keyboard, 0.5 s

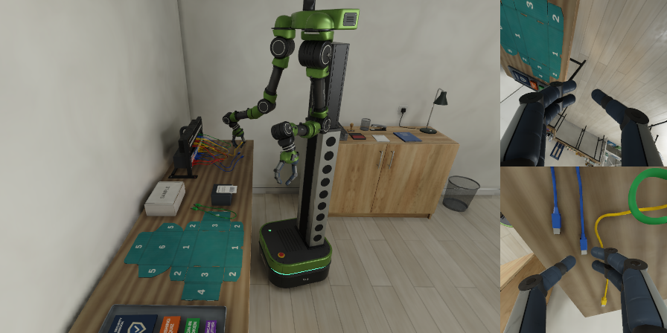R -95 855 1982, 1 100 8, -95 -1 31, 22, tips 0 -20 146, 12 19 147, -12 19 147. L 152 656 1103, -24 88 -41, 93 33 16, 22, tips 0 20 146, 12 -19 147, -12 -19 147. Base. Camera 1706, 0 46 89, 100 1 0

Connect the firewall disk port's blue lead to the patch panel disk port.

R> f1 s1 x1 L> x1
